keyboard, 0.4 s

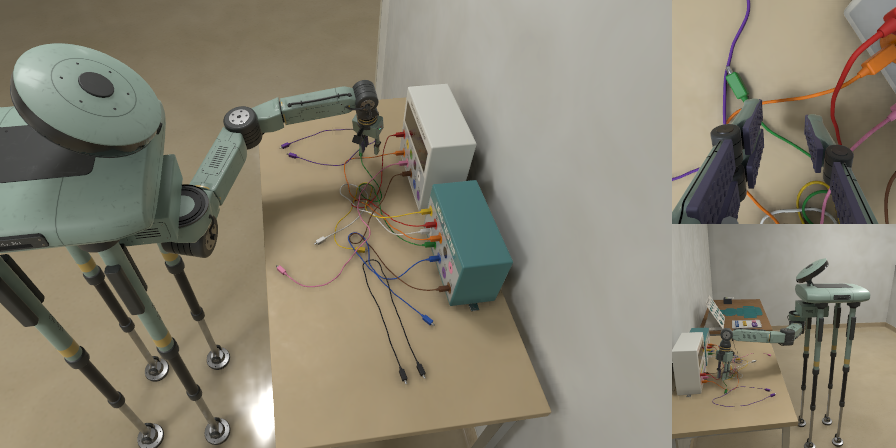R 116 1096 1245, 12 97 21, 87 -1 -50, 34. Base. Camera 1175, 0 77 64, 100 0 0

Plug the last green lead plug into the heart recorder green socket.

> a24 f14 w31 q22
